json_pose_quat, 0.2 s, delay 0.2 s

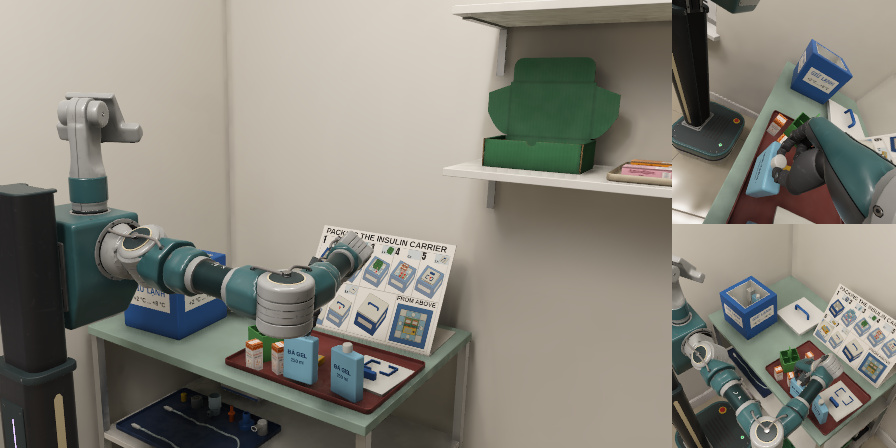R 334 -342 141, -15 2 -99, 11 99 0, 7, tips 14 30 124, 19 60 126, 7 44 69, -10 40 61, -21 39 56. Base. Camera -716 -1089 677, 83 52 -22, 54 -84 2
{"arm": {"position": [0.334, -0.342, 0.141], "rotation": [0.077, -0.056, -0.995, -0.006], "gripper": 0.007, "thumb": [0.014, 0.030, 0.124], "index": [0.019, 0.060, 0.126], "middle": [0.007, 0.044, 0.069], "ring": [-0.010, 0.040, 0.061], "little": [-0.021, 0.039, 0.056]}, "base": [0.000, 0.000, 0.000]}

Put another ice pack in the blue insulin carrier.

{"arm": {"position": [0.337, -0.324, 0.227], "rotation": [0.077, -0.054, -0.996, -0.005], "gripper": 0.000, "thumb": [0.019, 0.050, 0.118], "index": [0.019, 0.040, 0.118], "middle": [0.007, 0.044, 0.066], "ring": [-0.010, 0.041, 0.058], "little": [-0.021, 0.041, 0.053]}}
